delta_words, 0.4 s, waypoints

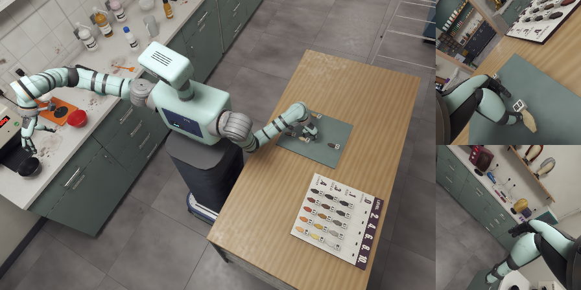R -747 784 516, 0 100 0, -48 0 -88, 81, tips 13 -10 103, 18 89 104, 3 90 105. L 337 1284 756, -5 100 2, -87 -5 49, 23, tips 12 -14 105, 12 -64 105, 6 -36 62. Base. Camera 2213, -10 86 50, 99 12 0

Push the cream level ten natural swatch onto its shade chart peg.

R tipaway 0 L down 19 close 11t500493500i500508500m500500500 B500500500
